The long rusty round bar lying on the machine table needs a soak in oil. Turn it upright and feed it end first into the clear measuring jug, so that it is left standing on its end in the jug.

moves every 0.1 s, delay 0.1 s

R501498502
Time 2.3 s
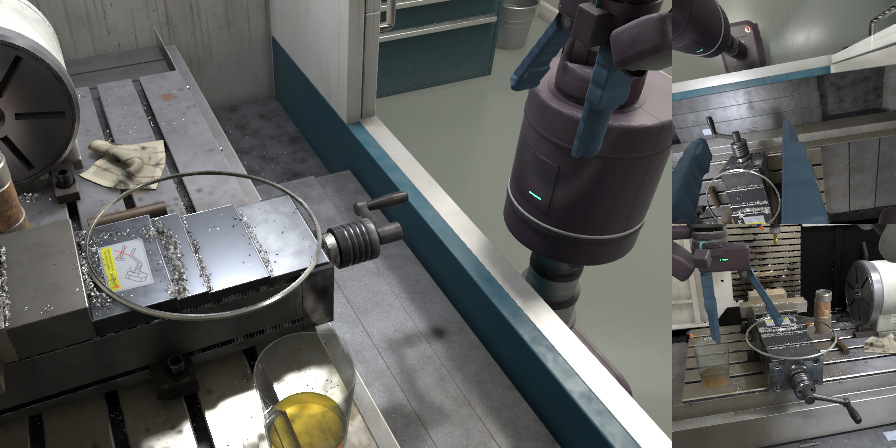C539 R569610422500600500539500408116e592527476

R495500505499503500500
R487502510498508501495
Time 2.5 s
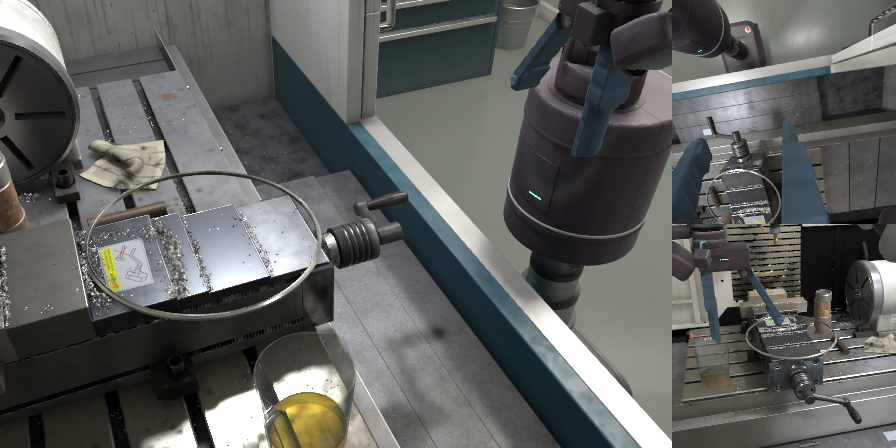C539 R569610423500600500539500408116e592527476

R478504516497514501500
R470505521495519501491
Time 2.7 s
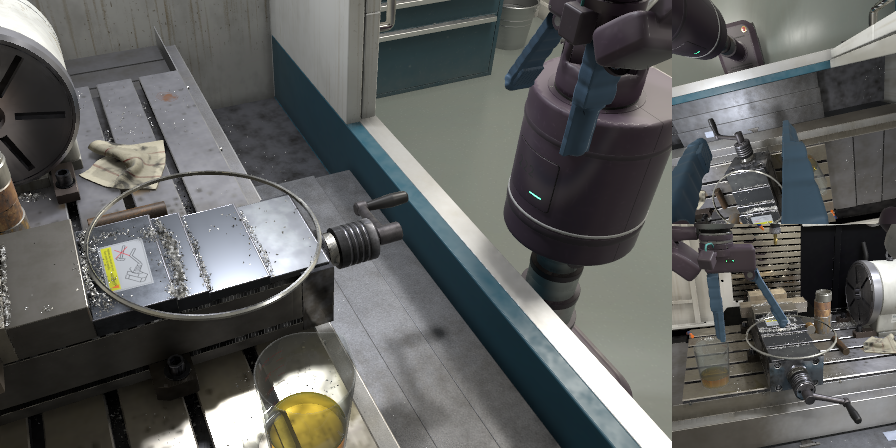C539 R565611425499600498531498405112e591527478

R462507526494524501500
R457507530493527502496
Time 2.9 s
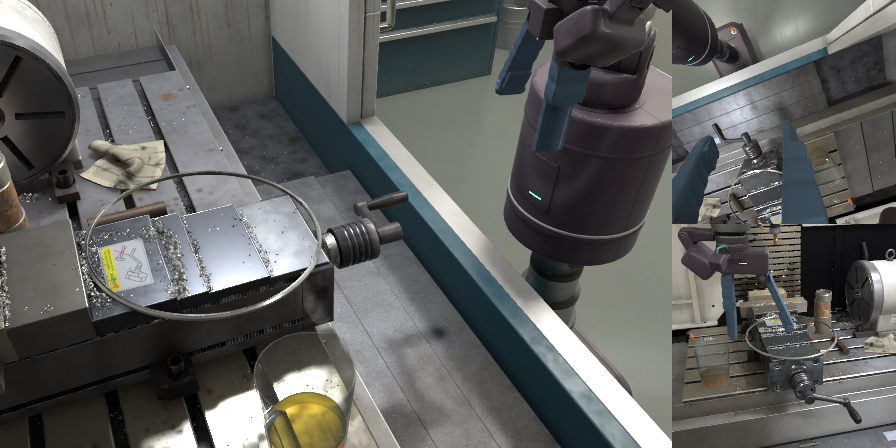C539 R560613428499600495520496402107e588526483

R455510531493528502500
R453509531493529502495
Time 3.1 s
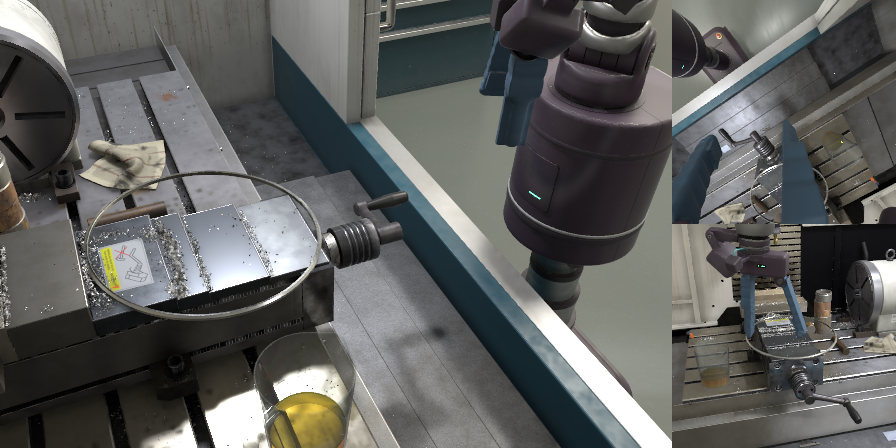C539 R550615435497600491500491400103e583525490

R452509532493530502500
R452509532493530502496
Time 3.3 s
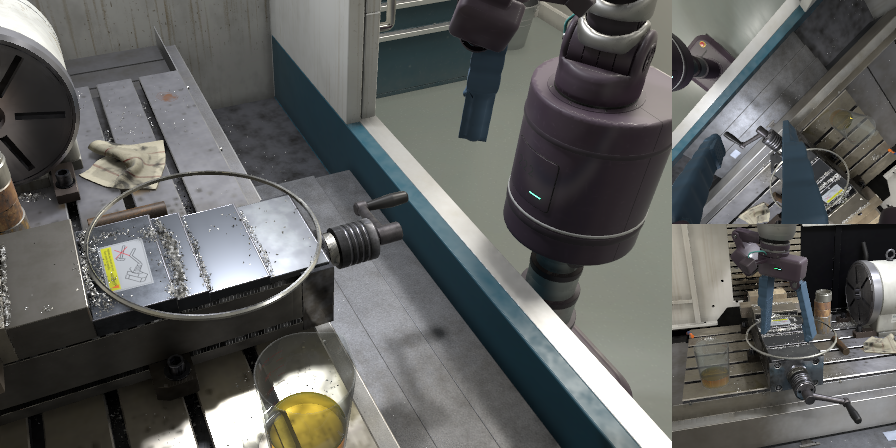C539 R540618441494599486478485403098e579525497

R452510532493530502500
R452509532492529501495
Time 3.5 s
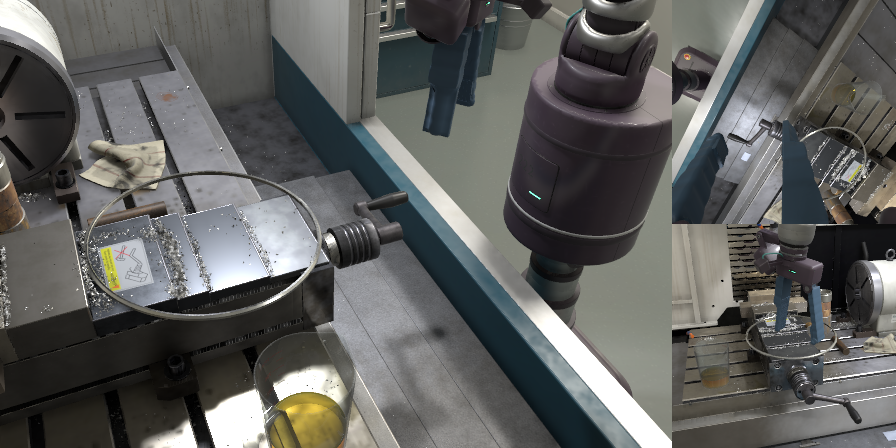C539 R530620448490598483457480412094e576525503

R453509531492529501500
R453510532491529501496
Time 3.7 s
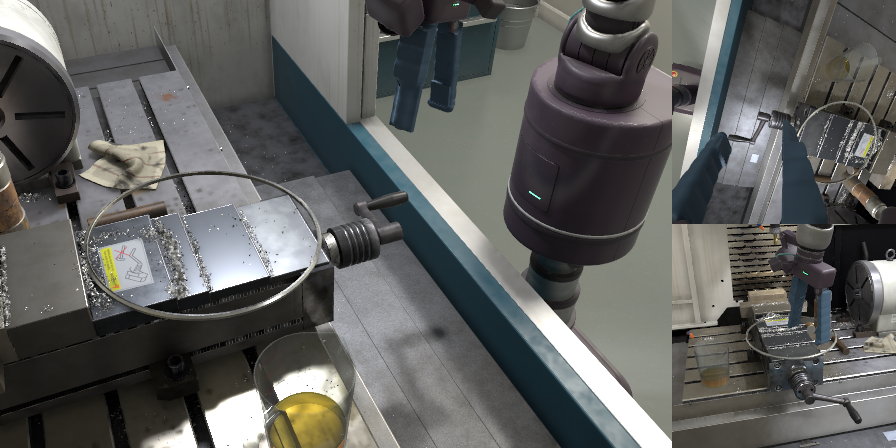C539 R516623457485597479435474429089e571526508

R452509531491529501500
R451509531491529501496
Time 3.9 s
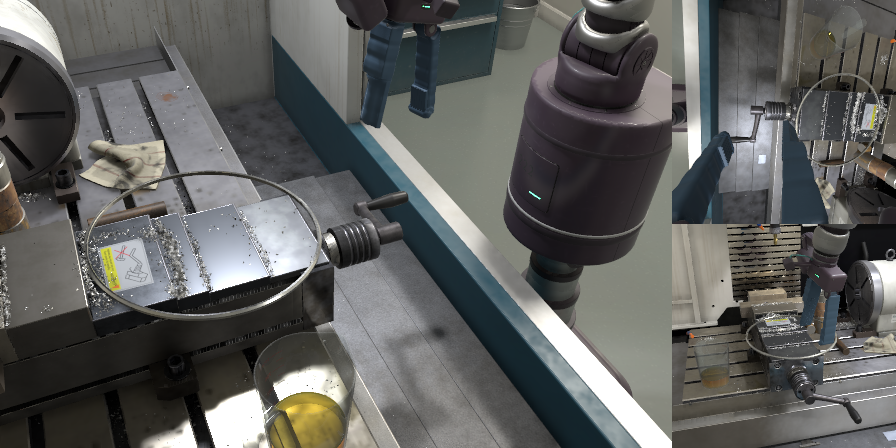C539 R509625462481595477424471442086e567528513

R453510531491528501500
R452510531490529501495
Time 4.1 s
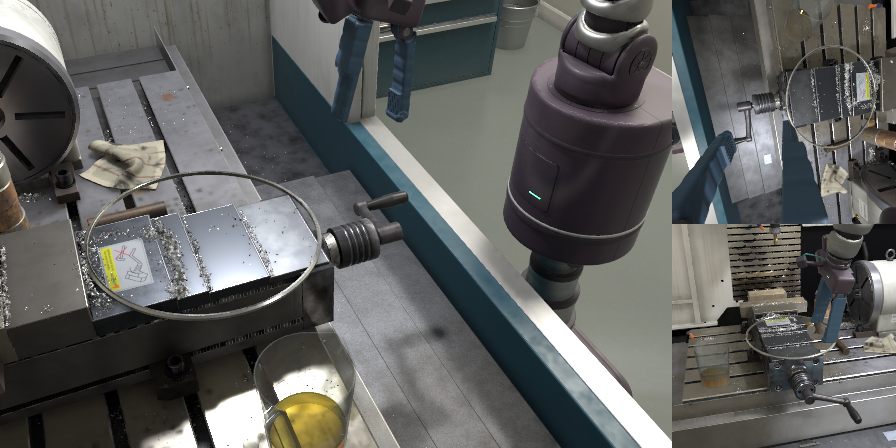C539 R495628470475593474411467467082e562530518

R452510532490529500500
R452510531489528501496
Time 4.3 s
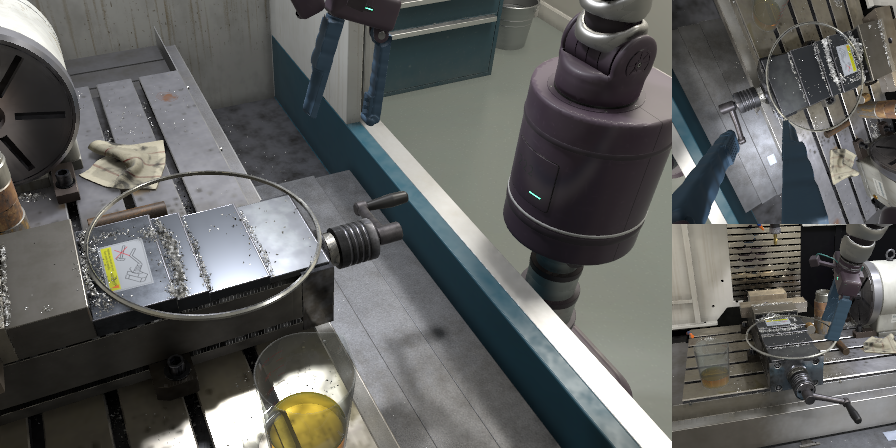C539 R485631477470591473406466489077e557532522

R452509532488527501500
R453509531488526501496
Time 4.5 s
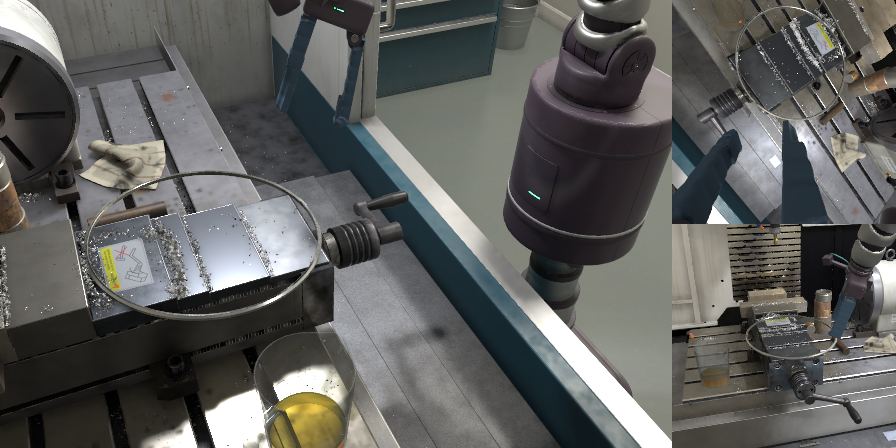C539 R474633484465589472406467512073e552535526

R451510531488526501500
R452510531488526500496
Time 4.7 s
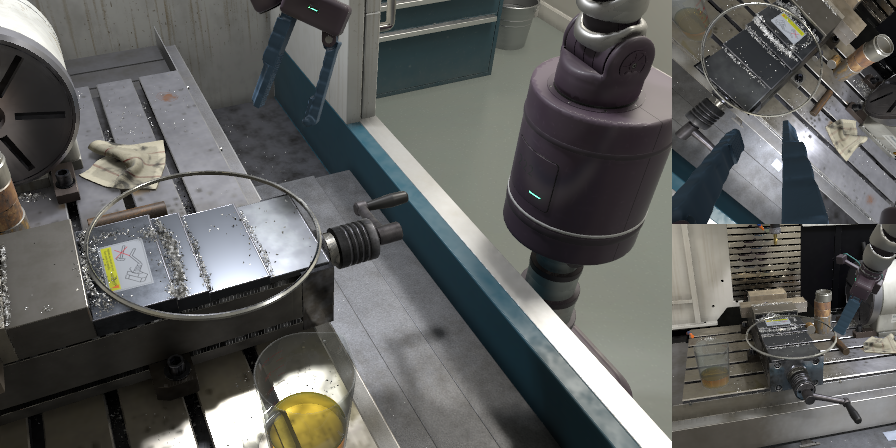C539 R466635490461587471409468528069e547538530

R451509531487526501500
R451511530487527501496
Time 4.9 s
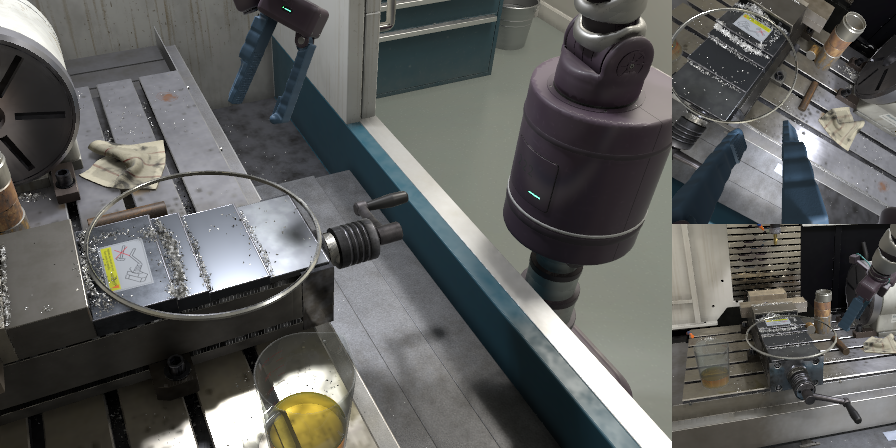C539 R453638498455584471419474552065e541542534

R454518525487526502500
R456527518487524503497
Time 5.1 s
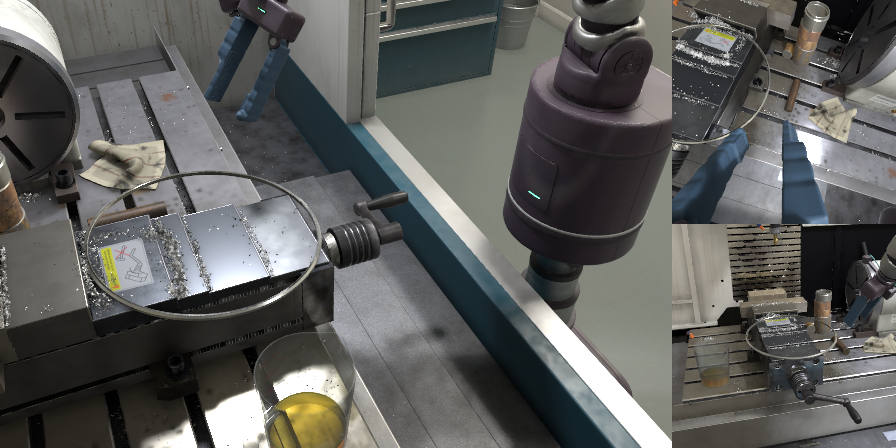C539 R443641505449582472431481569061e535547537

R462536509487521504500
R470541499488518504500
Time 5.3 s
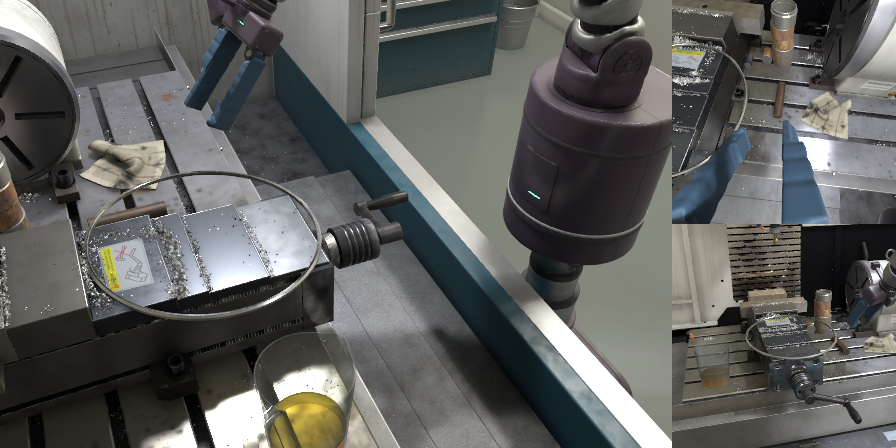C539 R433648509444578473444488582058e529554539

R477541493491514504500
R482535492493511505500
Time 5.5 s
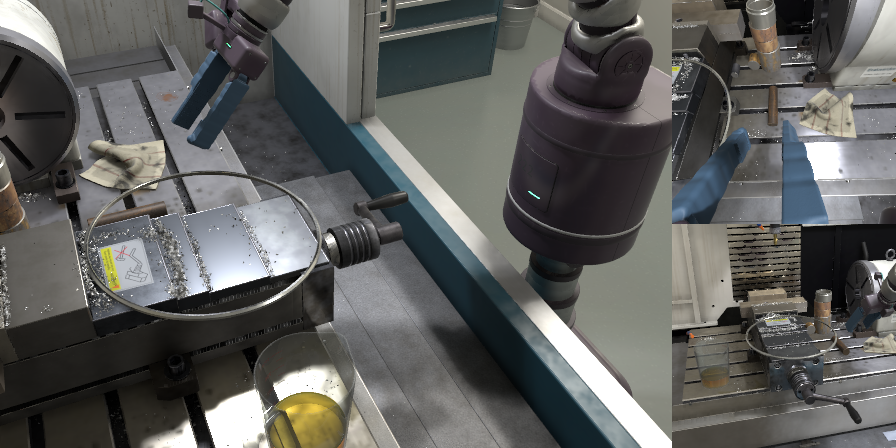C539 R427658508439575473455495589058e524562539

R487528493494508505500
R491519495496506503497
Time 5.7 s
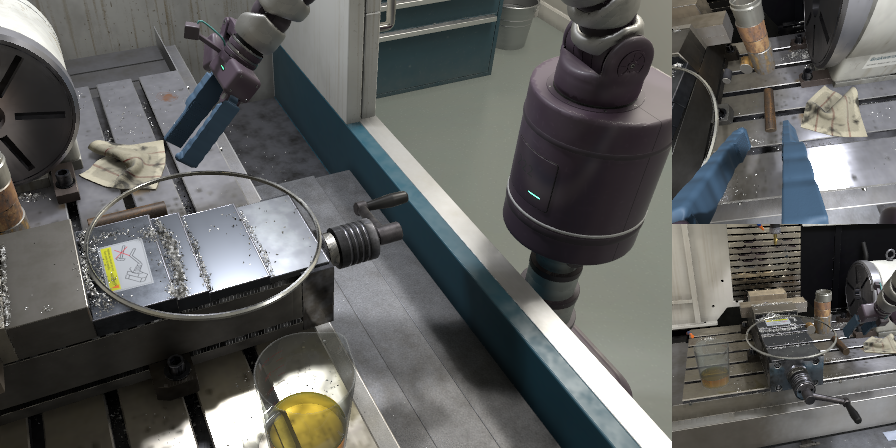C539 R423666507436572474461498592058e520570538

R495511496498504502500
hold
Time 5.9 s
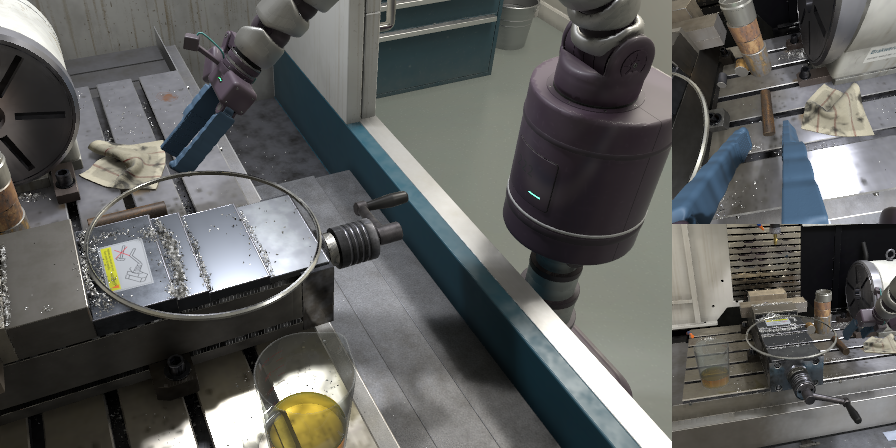C539 R421669507434570475465500594055e519576538

R501499499
hold
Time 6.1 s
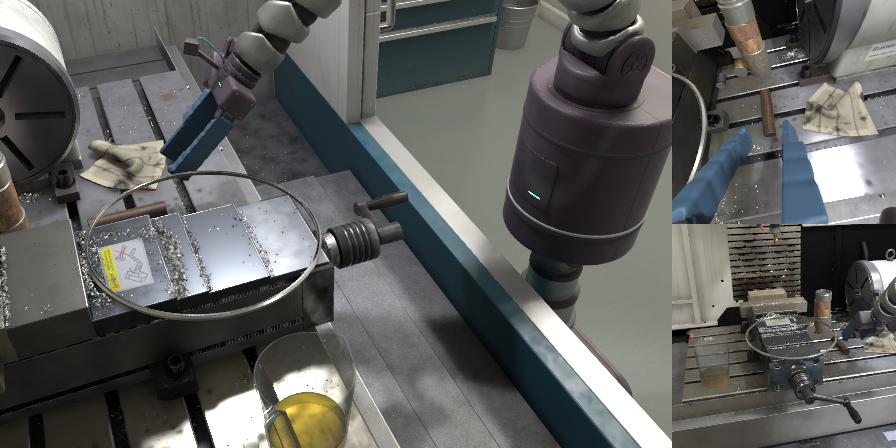C539 R421670506433570475466501594055e518577537

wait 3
R501498500
hold
R502497500
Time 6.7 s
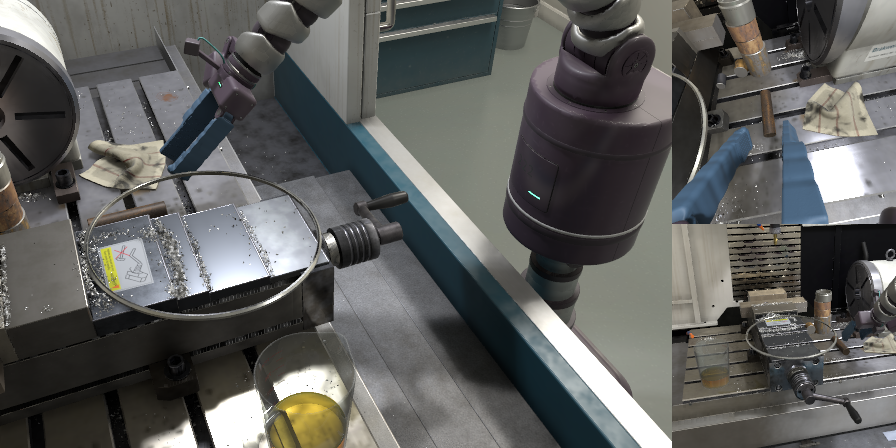C539 R421670506433570475466500594055e518577537

hold
R501497500
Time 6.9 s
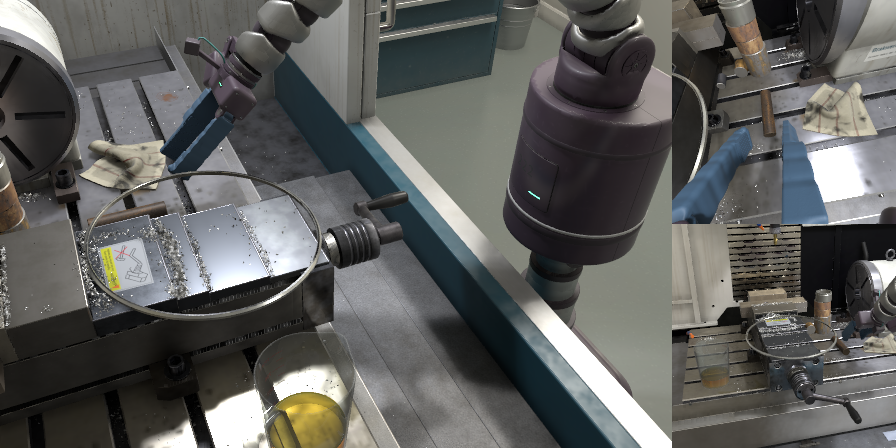C539 R421670506433570475466500594055e519577537

hold
hold
R496503495499499502500
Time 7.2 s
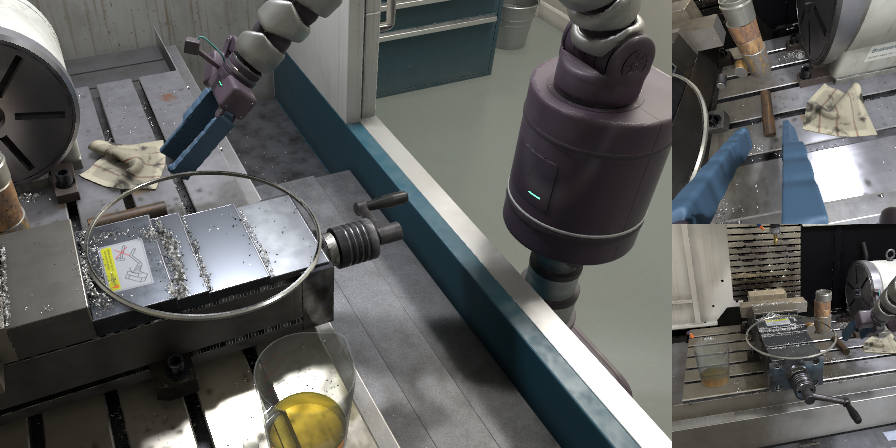C539 R421670506433570475466500594055e519577537

R491508491498498504500
R490512489498498505500
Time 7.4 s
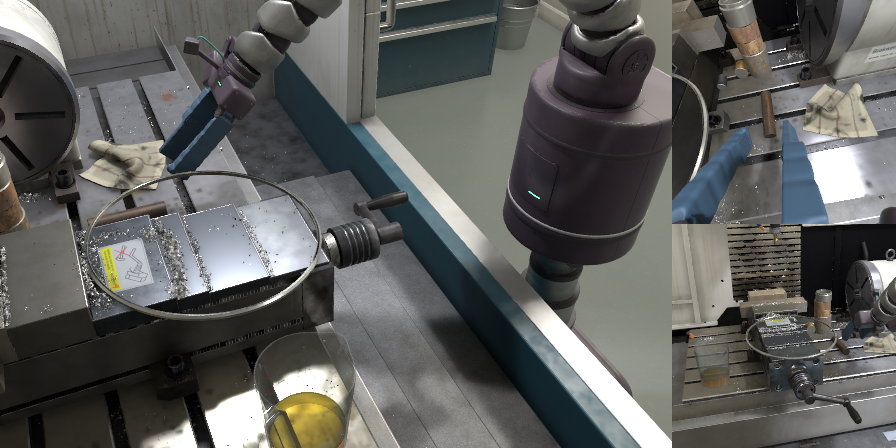C539 R420670505432569474465501594055e518579537

R490513489499499505500
R490515489499499505497e505538476
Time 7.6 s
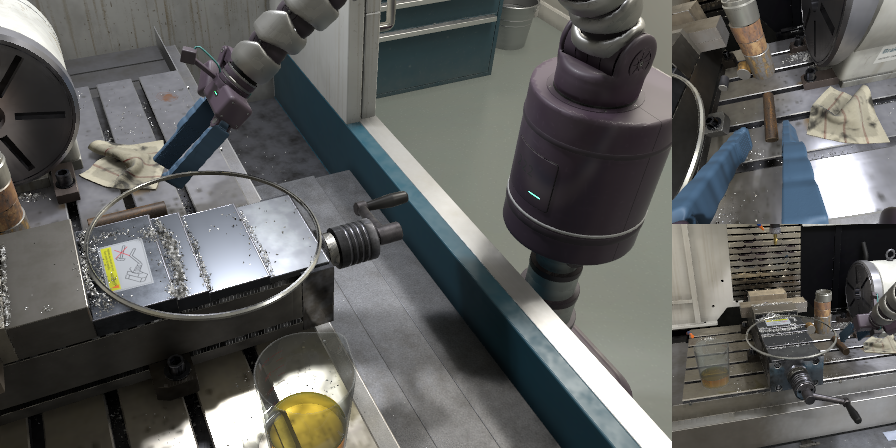C539 R417673503431566472463501593055e519586536

R488518490499499506500e504542471
R486518489498499506496e502543470
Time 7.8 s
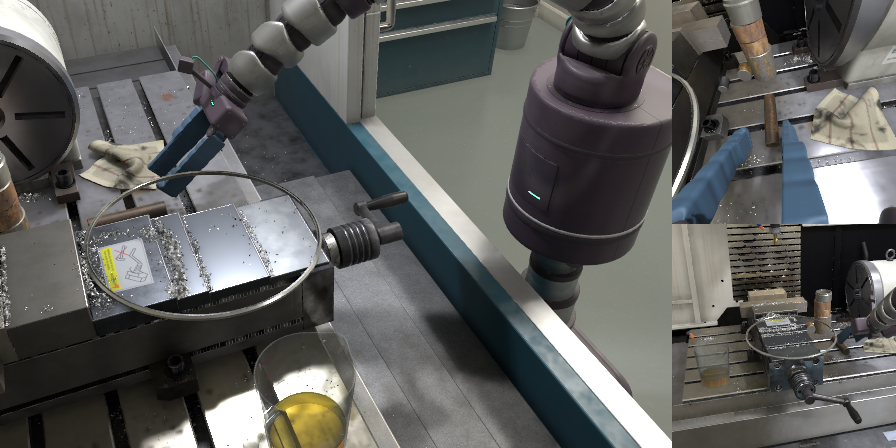C539 R415676502430565471463501593055e520593532

R488514490499499505500e499534476
R493511490e498523483
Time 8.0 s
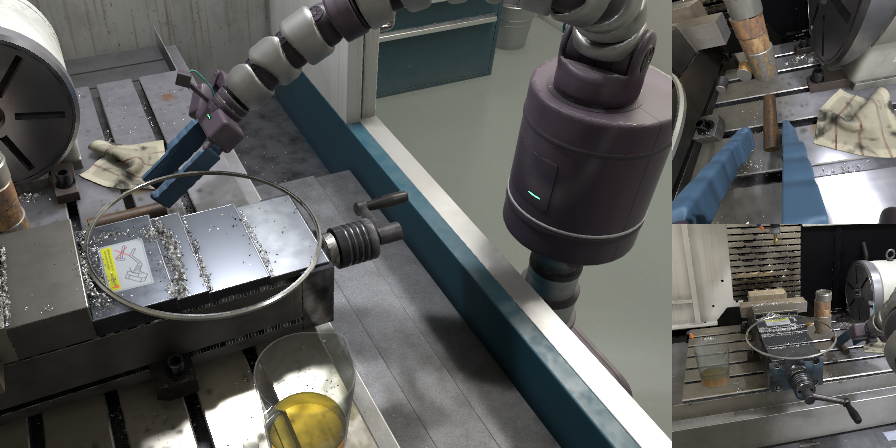C539 R411682500427561469461501592051e520602526

R496509494500500502500e497516489
R498510495e497513492
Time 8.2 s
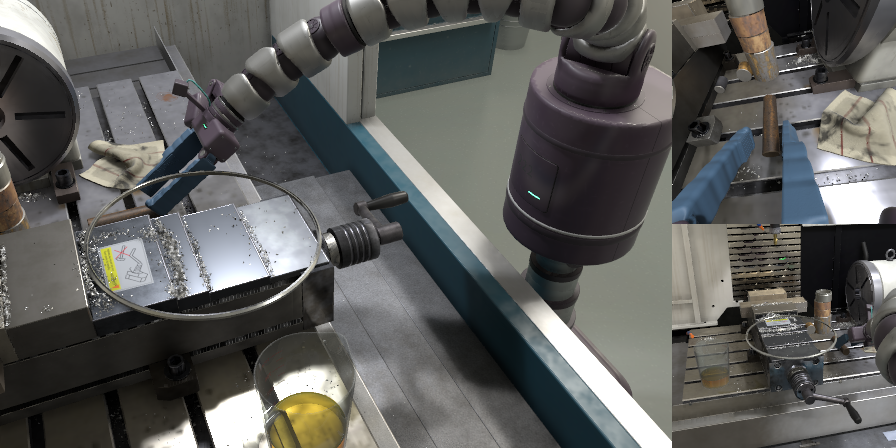C539 R409684498426560468460500592051e519607523

R499505498e497509494
Re499504497
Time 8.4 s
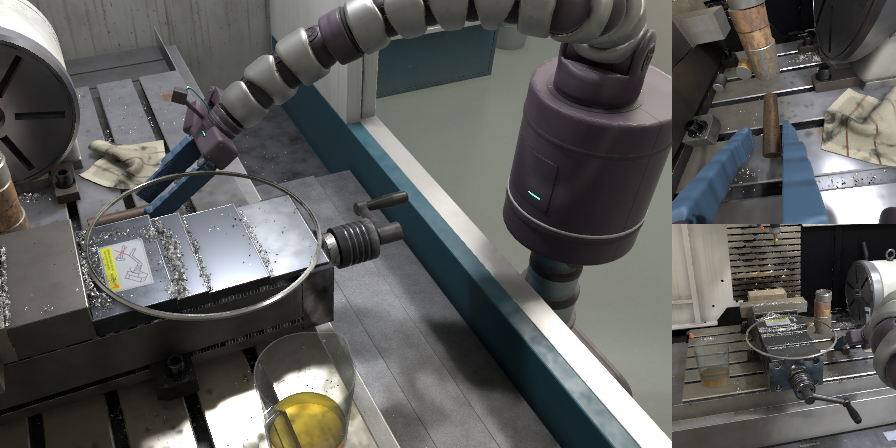C539 R409687496426559468460500592051e518610521

hold
R501499500
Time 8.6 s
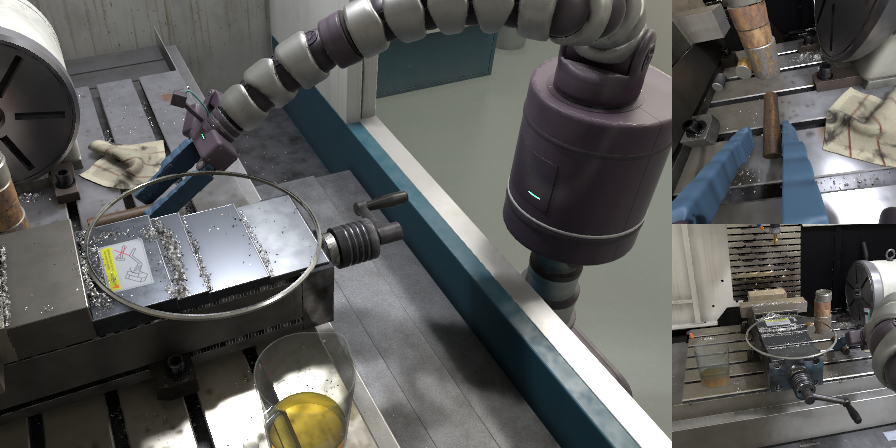C539 R409688496426559468460500592051e518610521

R501499500
R502499500500500501486
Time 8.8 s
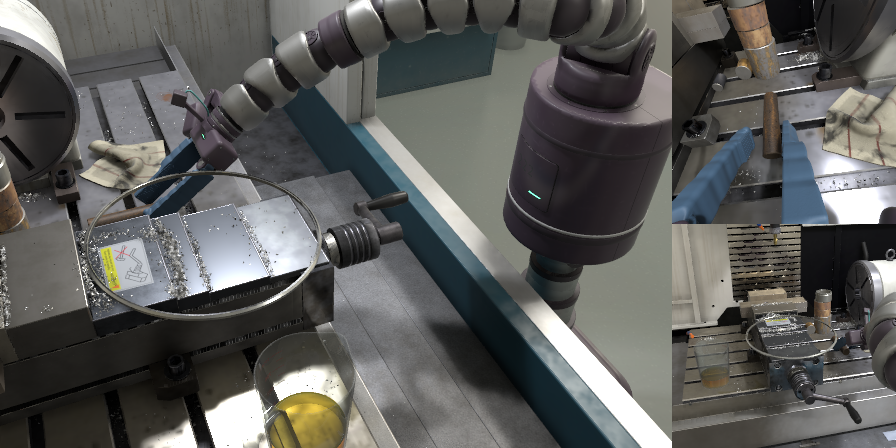C539 R409687496426559468461500592051e518610521

R504502498e502504498
R505505495e501504497
